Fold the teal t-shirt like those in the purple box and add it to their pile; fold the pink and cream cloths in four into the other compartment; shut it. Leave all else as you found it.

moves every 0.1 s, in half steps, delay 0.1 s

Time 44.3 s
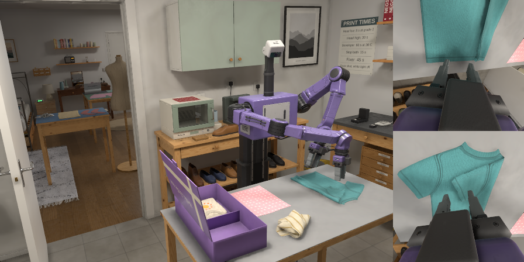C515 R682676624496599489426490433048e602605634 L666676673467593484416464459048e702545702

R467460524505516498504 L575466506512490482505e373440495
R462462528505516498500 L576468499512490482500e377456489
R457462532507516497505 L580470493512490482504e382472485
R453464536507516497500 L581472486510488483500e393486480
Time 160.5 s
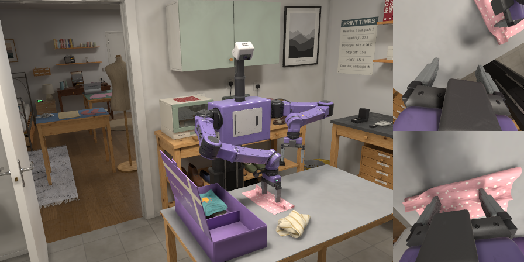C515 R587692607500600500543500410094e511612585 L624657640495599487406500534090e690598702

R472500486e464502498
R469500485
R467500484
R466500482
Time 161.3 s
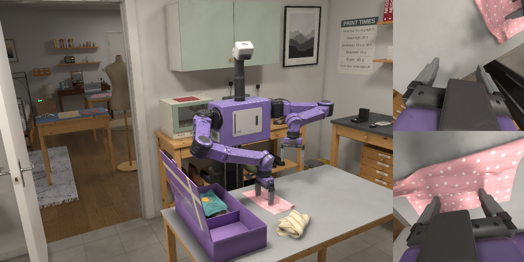C515 R578692603500600500543500410094e500611585 L624657640495599487406500534090e690598702

R468500486e462502504
R469500485
R470500487
R469498485
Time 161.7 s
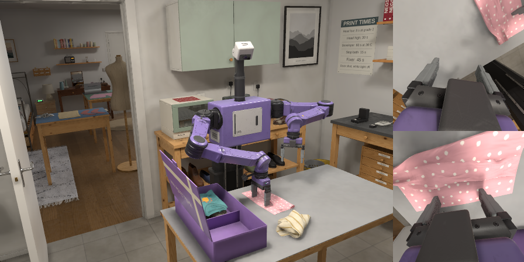C515 R573692600500600500543500410094e494611586 L624657640495599487406500534090e690598702

R469496483
R471494484
R475494487
R481492491500500500497
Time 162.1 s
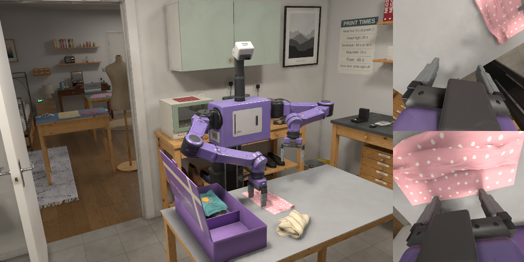C515 R568691598500600500543500410094e489609587 L624657640495599487406500534090e690598702

R489488494
R497482497500500500497
R503474501
R506466504
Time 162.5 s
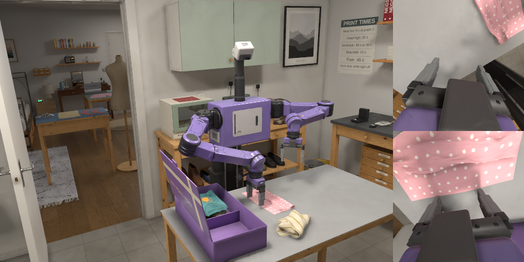C515 R567688598500600500543500410088e488608587 L624657640495599487406500534090e690598702

R511456506e503484497
R514448507500500500495e507484497
R520440511
R525434513500500500497
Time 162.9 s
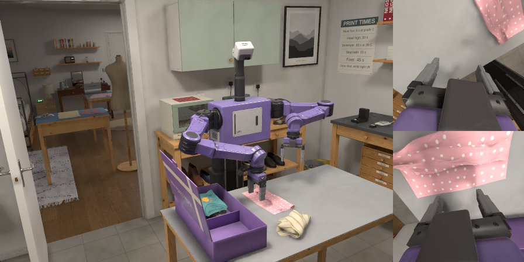C515 R569680599500600500543500410080e489605587 L624657640495599487406500534090e690598702

R531428517
R537428519
R528446514
hold
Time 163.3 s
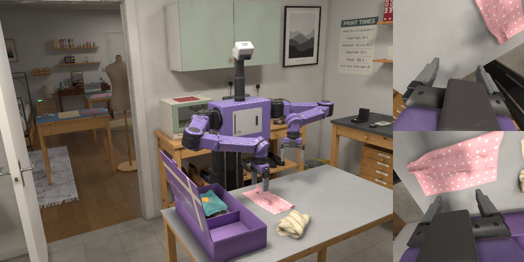C515 R574671601500600499543499410080e493599585 L624657640495599487406500534090e690598702

R506488504
hold
hold
R500500500
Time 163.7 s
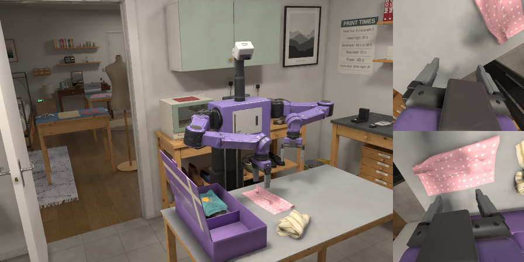C515 R575669601500600500543500410080e494598585 L624657640495599487406500534090e690598702

R501500497500502500496 L498502501500498500495
R511502486500514500500e511506500 L484508498502490499500
R524502474500530500494e516504497 L467516495503482501495
R536504467502542499500 L456522493504476500500
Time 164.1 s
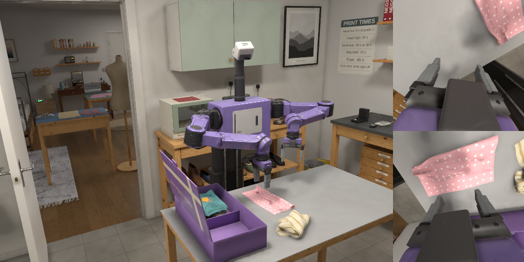C515 R576669600500600500537500407073e495598585 L622658640496599488405500530080e690598699

R540506462502546499497 L450526491504472500495
R543506463500548500500 L450526491506470499500
R542508466500548500496 L450528491506470499495
R541510469499550498500e538500496 L451528493504470500500
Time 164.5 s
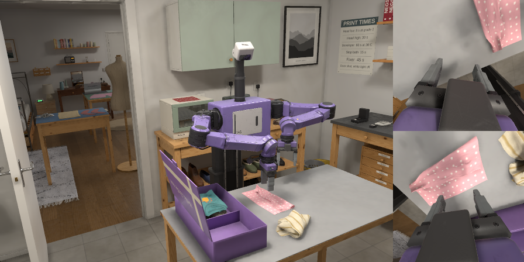C515 R582670594500600500512500401066e501597584 L614662639498599490401499515070e687599688

R538512472499548498497e534502498 L453528492504470500495
R537512475499548498500e535506500 L455528492504470500500
R537512479500548500496e537502499 L456528489504470500495
R538514481500550500500 L458530488504470500500
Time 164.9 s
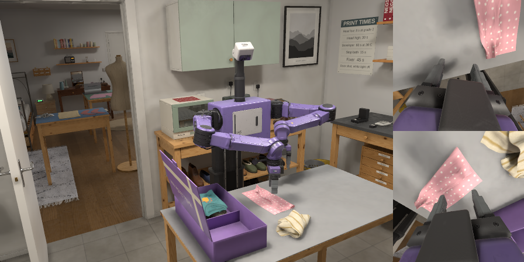C515 R589673589500600500482500402059e507598584 L606667637500600493400500496060e683600677

R535514485500550500496 L458530488504470500495e469514444
R535516489500548500500e537502503 L459532487504472500500e468520448
R532516494499548498497e532504503 L461532487505472502496
R533518496499546498500e535506504 L462532484504474500500
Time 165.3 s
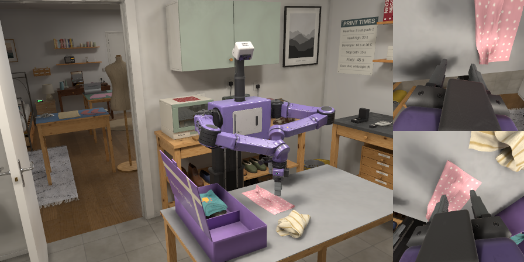C515 R594675587500600500460500408052e513598584 L601671635501600495402500482051e677602668

R535518500499546498496e536506506 L461532482505476502497
R537520503500544500500e543508507 L461532480503478501500
R538524507500544500496e541510508 L460534478503480501496
R539528509500542500500e546510510 L460536478501480502500
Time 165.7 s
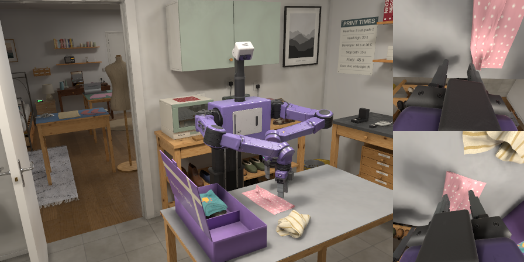C515 R600678588500600500436500423044e519599585 L594677632501600498405500468044e672605662

R540530511500542500496e544514511 L462536478501480502496
R537530510500544500500 L465534480501480502500
R533530510500544500496 L470534483503480501496
R525530507499544498500 L476534486503480501500
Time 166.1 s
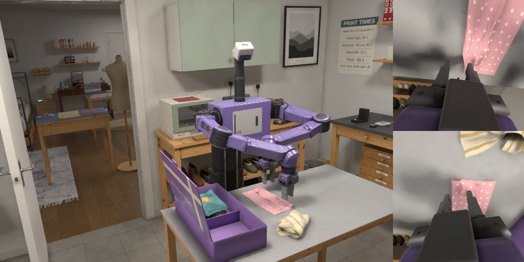C515 R605683589500600500422500438036e526601587 L589682629500600499409500459036e666609656

R519528504499540498500 L483532490503480501500
R512520503499530498500
R505512502 L495512498
hold
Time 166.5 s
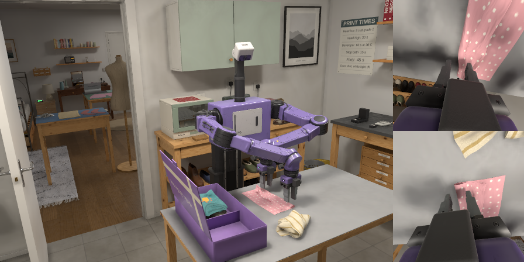C515 R608687589500600500412500453036e529601588 L587686628500600500413500452036e663611655

hold
hold
R500508500 L508508499
R501516502e501516502 L517516495
R503522501 L521522493
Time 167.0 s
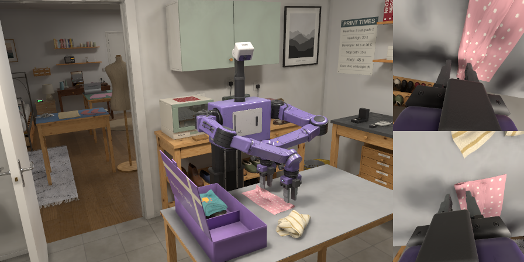C515 R608688589501600500411501454036e529602588 L587688628500600500413500451036e664611655

R503524501 L516524493
R501524502 L511526495e505520511
R500526500 L505526498
R498524501 L502522499
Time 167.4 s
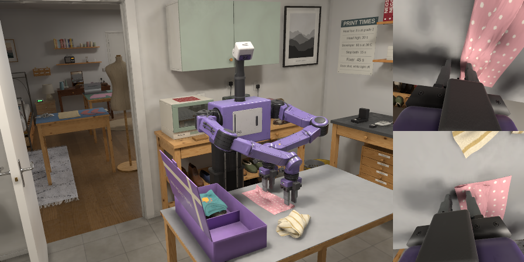C515 R608692589500600500411500454036e530605588 L590692627500600500413500451036e665614657

R500520500 L500518500
hold
R500506500 L500506500
hold
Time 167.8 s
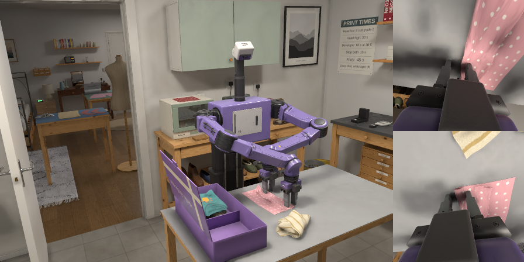C515 R608693590501600500411500454036e531606588 L590693627500600500413500451036e664615657

hold
R500506500501500502496 L500504500500500500496
hold
hold
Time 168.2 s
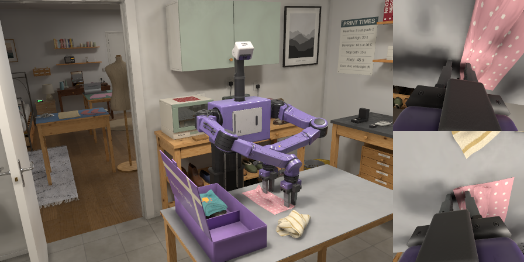C515 R608693589500600500411500454032e531606589 L589693627500600500413500451032e664615657

hold
hold
R500506500502500499496 L503504501502500499496
hold
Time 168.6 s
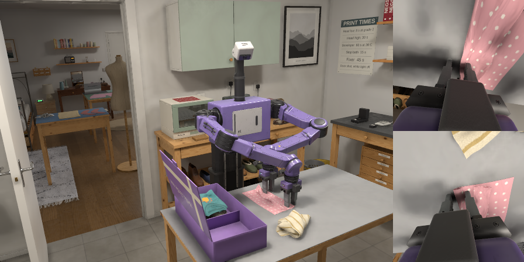C515 R608693589500600499411499454028e531606589 L589693627500600500413500451028e665615657

R500506500502500499496 L503504501502500499496
hold
R501506502502500499495 L502504499500500500496
hold
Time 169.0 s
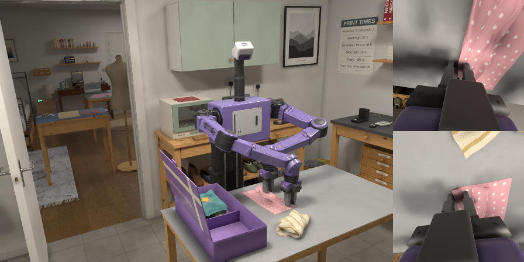C515 R608693589500600500411500454020e531606589 L589693627499600500413499451021e665615657

R501506502500500500495 L503504501500500500495
hold
L503504501
hold
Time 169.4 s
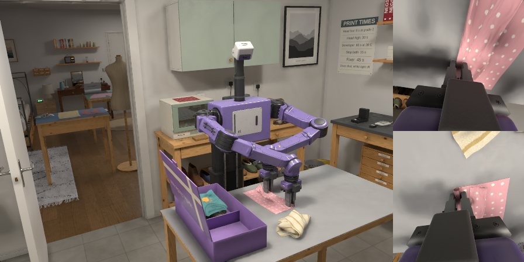C515 R608693589500600499411499454016e531606589 L589693627499600499413499451016e665615657

R500506500502500499496 L503504501502500499496
hold
R500506500502500499494 L502504499502500499494
R500506500502500499494 L502504499501500497494
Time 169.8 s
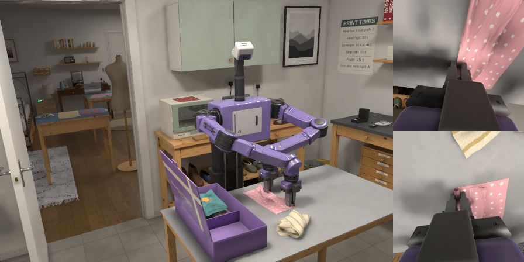C515 R608693590500600500411500454010e531606589 L590693627499600500413499451003e665615657

R499506498500500500495 L502504499501500497495
R499506498500500500495
R499506498500500500495 L502504499500500500500
hold
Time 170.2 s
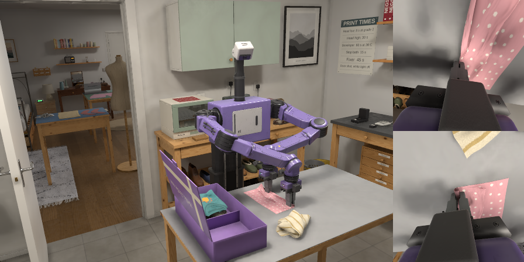C515 R608693590500600500411500454009e531606589 L589693627500600500413500451002e664615657

hold
hold
R497496497 L502494499
R497486497e489496496 L499484498
R494474496 L497472499
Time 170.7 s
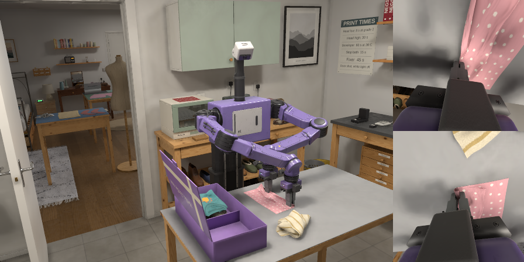C515 R608693590500600500411500454008e530605588 L590693627500600500413500451002e665614657

R495466498 L495464498
R495460498 L493460499e500482496
R495458498 L492460497
R494458496 L494458496
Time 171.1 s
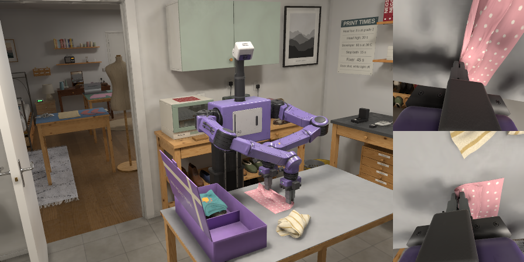C515 R607688589500600500411500454008e529602587 L589688627500600500413500451002e665611656

R494456496 L494458496
R491454495e484478494 L491454495
R489452496 L489452496
R489450496 L489450496e497476493
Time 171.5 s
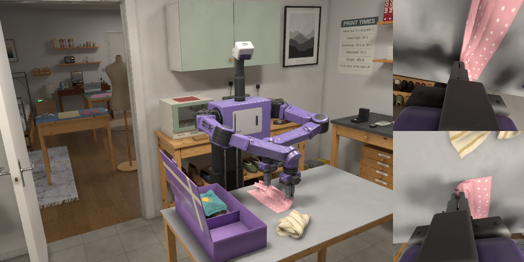C515 R606681588500600500411500454008e526598587 L588681626500600500413500451002e664607655

R489448494 L489450496
R489446494 L489448494
R487446495 L487446495
R486444493 L486442493
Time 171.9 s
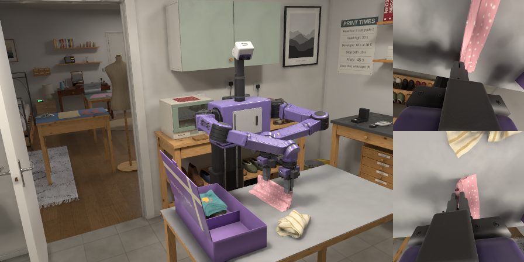C515 R604673588501600500411500454008e523593586 L586673625500600500413500451002e663602653

R484442494e481472497 L484442494e490464487
R483440492e477472497 L483440492e488466492
R483438492e477472497 L483438492e486466493
R483436492e478468499 L483436492e485460491
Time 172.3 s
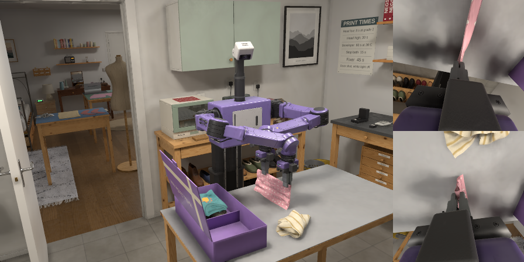C515 R602662586500600500411500454008e520588586 L583662624500600500413500451002e662596652

R483438492e478468501 L483438492e485460491
R487454495 L489454494e489470494
hold
hold
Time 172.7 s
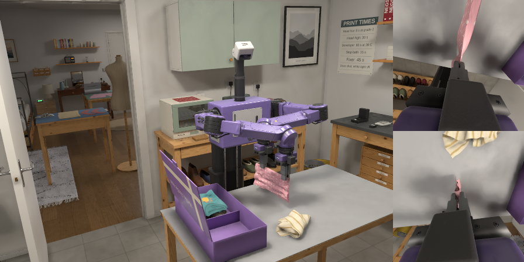C515 R599655586500600500411500454008e517584586 L581655623500600500413500451002e660591651

hold
L500500500
hold
hold
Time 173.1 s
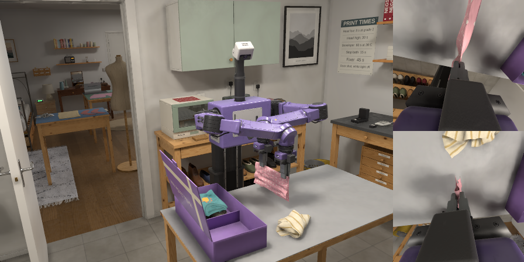C515 R599654585500600500411500454008e517584586 L581654623500600500413500451002e660591651

hold
hold
hold
hold
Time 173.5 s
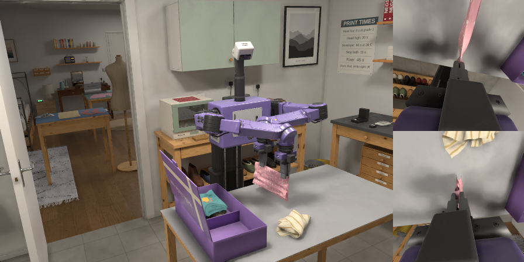C515 R599654585500600500411500454008e517584586 L581654623500600500413500451002e660591651

hold
hold
hold
hold
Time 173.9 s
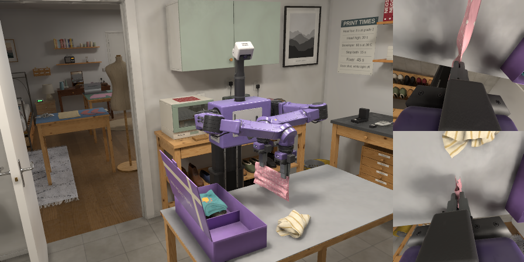C515 R599654585500600500411500454008e517584586 L581654623500600500413500451002e660591651

hold
hold
hold
hold
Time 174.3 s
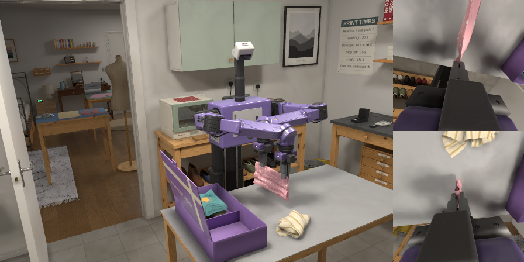C515 R599654585500600500411500454008e517584586 L581654623500600500413500451002e660591651

hold
hold
hold
hold
R505508502 L503508503
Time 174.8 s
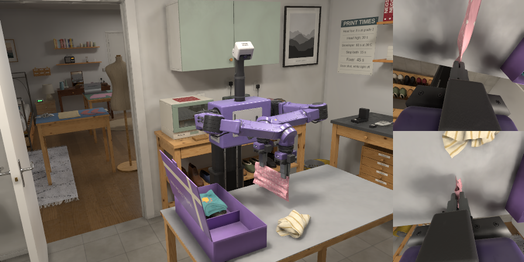C515 R599654585500600500411500454008e517584586 L581654623500600500413500451002e660591651

R509516505499500503500 L509516505501502502500
R517526508 L517526510499502503500
R522532510497500503500 L525532511
R531538515497500503500 L531538517497502503500e536536528
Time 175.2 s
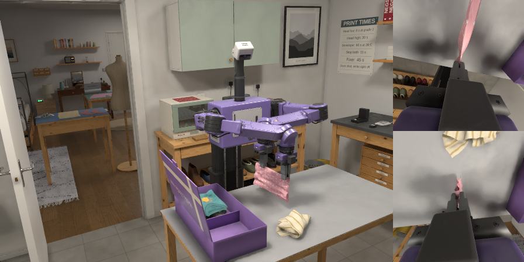C515 R601657586499600500411499454008e520585586 L582657624499600500412499452002e662593652

R537544519496500506500e551522510 L537544519496502506500
R544550524497500508500e564528515 L544550524495500509500
R551554526495500509500e571530521 L551554526495500509500
R554556528495500509500e578532527 L556558528495500509500
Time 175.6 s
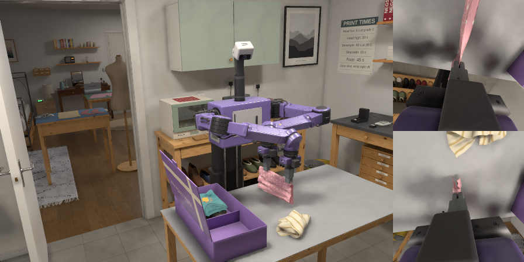C515 R607664589496600498411495454002e529589588 L588664626496600498412495453002e670600659

R557558529495500509500e580536532 L557560529497500508500
R555562530495500509500e580542537 L557562529495500509500
R557562529494500507500 L555562530495500509500
R554560528494500507500 L552560529495500509500
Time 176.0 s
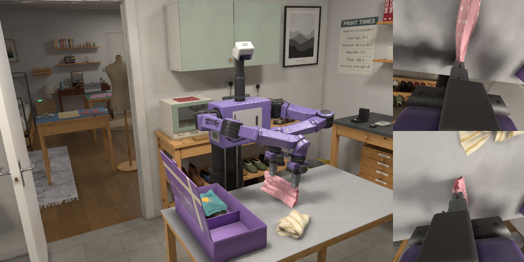C515 R616673593490599496412489454002e542595593 L598673630491599496412490453002e678608671

R551556526494500507500 L549556526495500509500
R545554524494500507500 L545552524495500509500
R543550523496500506500 L543550523497500508500
R540548522496498506500 L540548522496500506500
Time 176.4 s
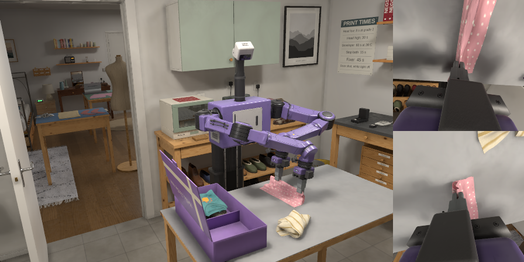C515 R624682597486599493412484455002e553601601 L606682634486599493413484453002e684612683

R537544519 L537544519498500505500
R531538517495500504500 L531538515498500505500
R523528512495500504500 L523530512498500505500e508514542
R514516507497500503500 L514518507
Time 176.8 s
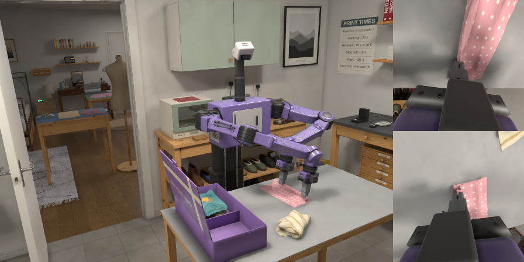C515 R630690600482598491413480455002e561607609 L612689637482598492414480453002e686614691

hold
hold
R500502500
L500500500
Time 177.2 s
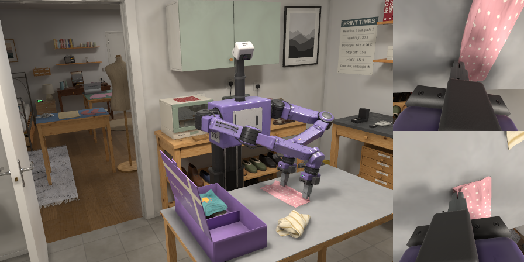C515 R631690600481598491413479455002e562608611 L613691638481598491414480454002e686615693

hold
R503500501 L503500501
R509500505503500497500 L509500505501500497500
R517500510503500492500e501508502 L517500510502500495500
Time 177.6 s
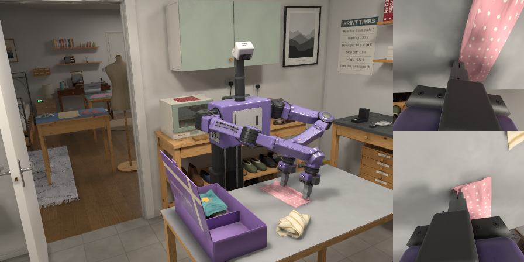C515 R631691600482598491413479455002e562608611 L613691638481598492414480453002e686615693

R526500515506500489500e502510504 L524500514505500491500
R531500515505500487500 L528502514506500489500
R531502517505500487500 L529502516506500489500
R531502517507500486500 L529502516506500489500
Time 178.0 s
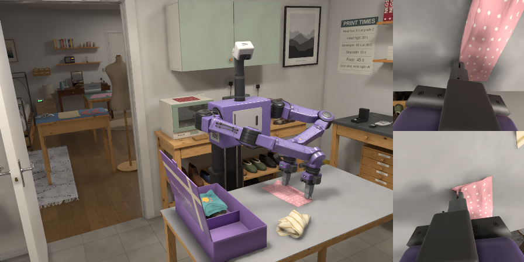C515 R635691602487599494412486454002e563609612 L617691640486599494413485453002e687613694

R531502517508500488500 L529500516506500489500
R531500515508500488500 L528500514506500489500
R522500510505500491500 L522500510505500491500
R513500505
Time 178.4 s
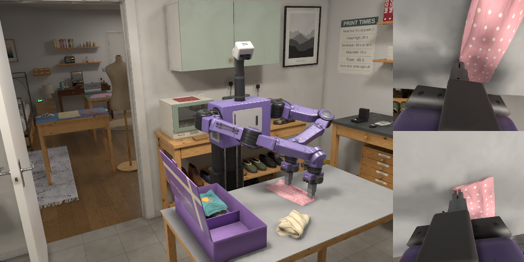C515 R640691605494600497412493454002e564610614 L621691642492600496412491453002e687612695

R505500502
L500500500
hold
hold
hold
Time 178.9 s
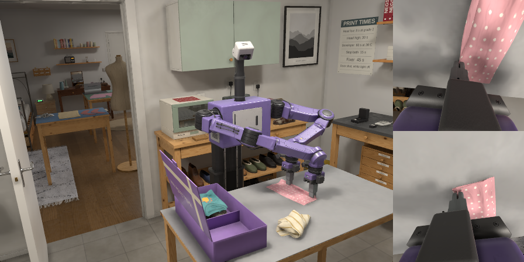C515 R641691605495600498411495454002e564610614 L622691642493600497412493453002e687612695

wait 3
R503498503501500497511 L503500501500500500511
R509498505503500492522 L508498503500500500522
R514498507504500489500 L512498508501500497500
R517496510506500489503 L517496510500500496503
R525496513507500486500 L520498511502500495500
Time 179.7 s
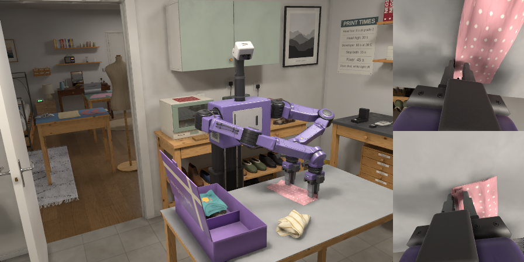C515 R642691606499600499411499454027e563610613 L623691643494600497412493453027e688611696

R531496517508500483503 L525498513504500494503
R534496518509500481500 L529498516505500491500
R531494517510498483503 L534494518505502491504e503496523
R518486512505488487500 L539488520504510494500
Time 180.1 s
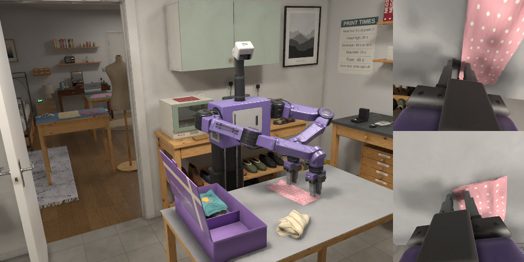C515 R647690608508600503412508454033e563610612 L627690645498600499412497452034e688610699

R505478506502478495503e488498488 L546478521503520497503
R493466503497468499500 L556464523501526497500
R486460504495466502500 L561456523499528498500
R487466501495474502500 L545464517500522500500
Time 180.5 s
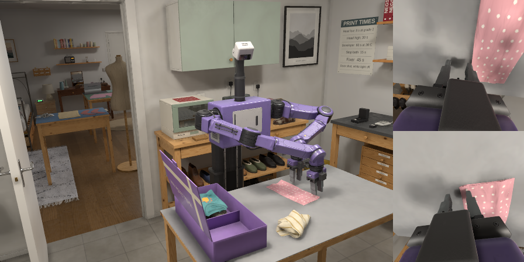C515 R648687609511599505418512444036e561609610 L635687648500600500408500462037e690606708

L526478510
hold
hold
R500500500
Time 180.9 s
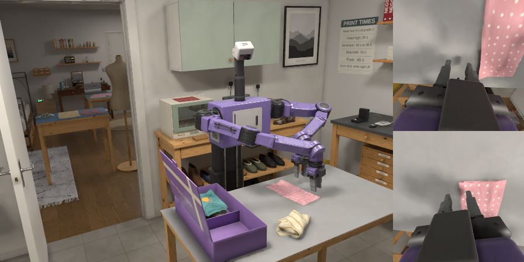C515 R647683610509599504423510437036e561607609 L640683650500600500405500469037e690605713

hold
R499498503500498500504 L501498502500502500503
R493488503498488501500 L515484504500510500500
R486476502496476502500 L529468507500518500500
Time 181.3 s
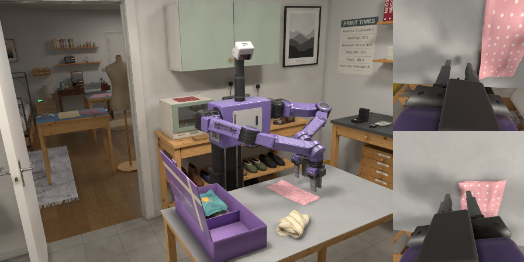C515 R647683610509599504424510435040e560607609 L640683650500600500405500470040e690604713

R480472504496466502500 L536458508500526500500
R478472505496458502504 L536458508499532498505
R475478509496454502500e482492479 L533460505499534498500
R475480509497450503500e481496482 L531462501500534500500
